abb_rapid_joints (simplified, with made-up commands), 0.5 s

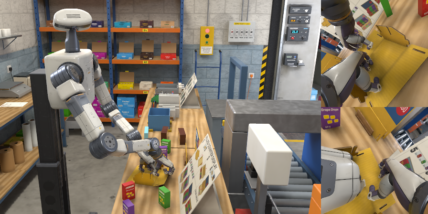R joints 31 19 -66 76 18 -52 39, 506 -44 14, -13 -5 -99, 92 36 -14, 33, tips 15 14 108, 15 80 109, 6 44 74, -10 40 66, -21 39 60. L joints 15 22 -62 88 4 -42 33, 417 10 -1, 1 -1 -100, -83 56 -2, 27, tips 16 -17 107, 16 -76 108, 6 -44 75, -10 -40 66, -22 -39 59. Torso joints 913. Base. Camera 500 -1611 890, -1 96 -29, 100 1 1
T_ROB_R: MoveAbsJ [30.5,19.1,-66.4,76.2,18.1,-51.6,39.3], v10, fine, tool0;
T_ROB_R: g_MoveTo 32.5;
T_ROB_R: Set_thumb [15.2,14.3,108.1];
T_ROB_R: Set_index [15.4,79.9,108.9];
T_ROB_R: Set_middle [6.2,43.7,74.4];
T_ROB_R: Set_ring [-9.9,40.0,66.2];
T_ROB_R: Set_little [-21.5,39.1,59.7];
T_ROB_L: MoveAbsJ [14.8,21.6,-62.5,87.8,4.0,-42.5,32.6], v10, fine, tool0;
T_ROB_L: g_MoveTo 27.4;
T_ROB_L: Set_thumb [15.7,-17.3,106.5];
T_ROB_L: Set_index [16.1,-75.8,107.9];
T_ROB_L: Set_middle [6.0,-43.7,74.6];
T_ROB_L: Set_ring [-9.9,-40.2,65.7];
T_ROB_L: Set_little [-21.5,-39.1,59.3];
Set_torso [912.8];
Set_base [0.0,0.0,0.0];

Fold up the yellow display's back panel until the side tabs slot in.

T_ROB_R: MoveAbsJ [28.5,26.3,-66.4,91.1,17.5,-58.8,42.8], v150, fine, tool0;
T_ROB_R: g_MoveTo 32.0;
T_ROB_R: Set_thumb [15.1,14.3,108.6];
T_ROB_R: Set_index [15.5,78.5,108.8];
T_ROB_R: Set_middle [6.5,43.7,74.7];
T_ROB_R: Set_ring [-10.3,40.1,66.5];
T_ROB_R: Set_little [-21.9,39.1,59.6];
T_ROB_L: MoveAbsJ [14.6,21.1,-62.7,85.8,3.8,-41.7,32.7], v20, fine, tool0;
T_ROB_L: g_MoveTo 32.8;
T_ROB_L: Set_thumb [18.7,-15.3,107.6];
T_ROB_L: Set_index [14.2,-82.2,110.8];
T_ROB_L: Set_middle [6.0,-43.7,74.1];
T_ROB_L: Set_ring [-9.8,-40.4,66.2];
T_ROB_L: Set_little [-21.4,-39.2,59.8];
Set_torso [911.2];
Set_base [0.0,0.2,0.0];
